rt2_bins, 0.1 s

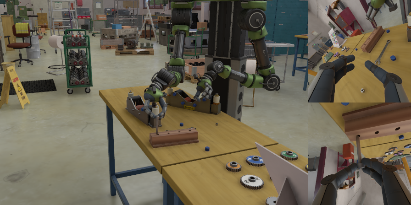R 754 86 134, 58 59 -56, -72 70 0, 9, tips 0 -13 145, 12 13 146, -12 13 146. L 420 126 143, 86 38 -33, 8 -75 -65, 23, tips 0 21 146, 12 -19 147, -12 -19 147. Base. Camera 1764 840 595, -76 -58 -30, -61 80 0

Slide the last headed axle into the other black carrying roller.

0 138 122 134 129 126 125 255 128 128 128 128 128 128 128 128 128 128 128 128 128 128 128 209 128 128 128 128 128 128 128 128 128 128 128 128
